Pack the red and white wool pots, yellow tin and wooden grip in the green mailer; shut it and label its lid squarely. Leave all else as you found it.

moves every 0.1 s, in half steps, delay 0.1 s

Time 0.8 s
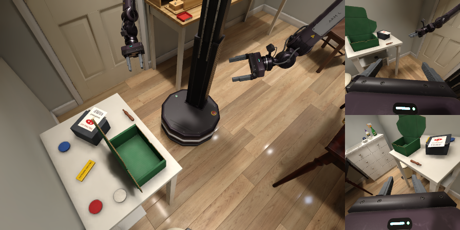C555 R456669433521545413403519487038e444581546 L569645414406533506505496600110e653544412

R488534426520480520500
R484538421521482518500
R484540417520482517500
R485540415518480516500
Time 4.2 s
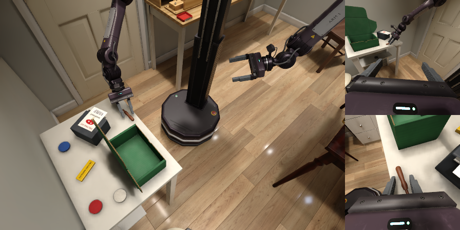C555 R449696385529576442411500455038e448593480 L569645414406533506505496600110e653544412

hold
hold
hold
hold
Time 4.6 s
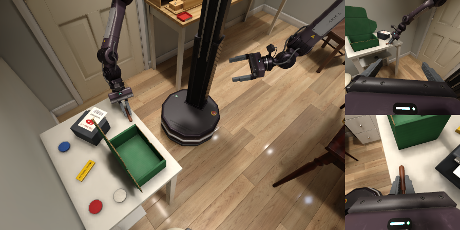C555 R449696385529576442411500455013e448593480 L569645414406533506505496600110e653544412

R501496503500500500496
R501488506
R502476511500504500500
R511464528500510500500
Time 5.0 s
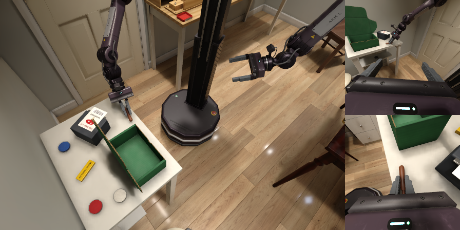C555 R449693386528576441410500456013e445593484 L569645414406533506505496600110e653544412

R519454545500516500500
R523446560498522499500
R530442569498526499500
R533440571498528499500
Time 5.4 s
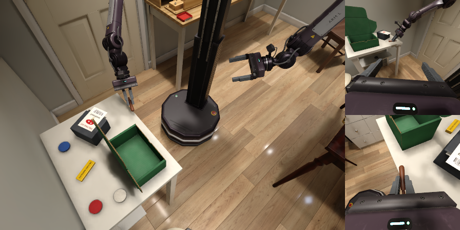C555 R454682398518576438404500472013e439592507 L569645415406533506505496600110e653544412

R534438569498530499500
R536440570498530499500
R536444570498528499500
R532448568497526501500
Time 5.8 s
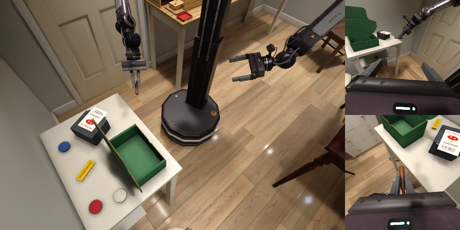C555 R462669414504576435400500494013e437585526 L569645414406533506505496600110e653544412

R530452562497526501500
R522466547497520501500
R514480530498512499500
R508490514498506499500
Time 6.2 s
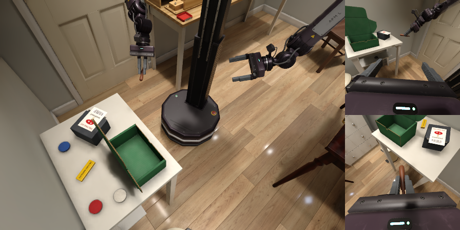C555 R467661424494575434400500509013e436581535 L569645414406533506505496600110e653544412

hold
hold
hold
hold
B503501502
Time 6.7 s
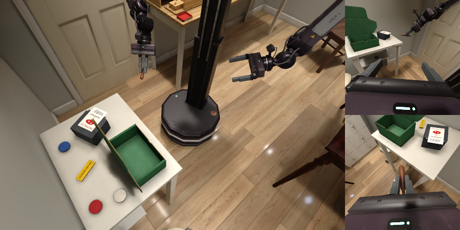C555 R467661425494575434400500510013e437581535 L569645414406533506505496600110e653544412

B510503505
B518505510
B526507514
B533509518
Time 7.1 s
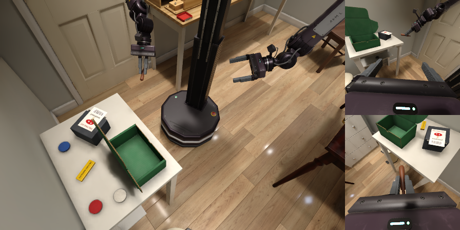C555 R467661418495574433400500507013e434581525 L570644410406533504503496600110e653544408

B539511522
B544512525
B548514527
B551515529
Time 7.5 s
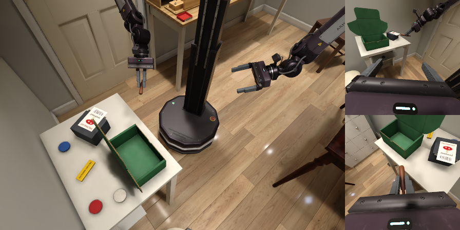C555 R468661393500574433400500500013e427581496 L571645393406533497495496600110e654544397

B553516530
B555516531
B555516531
B553515530
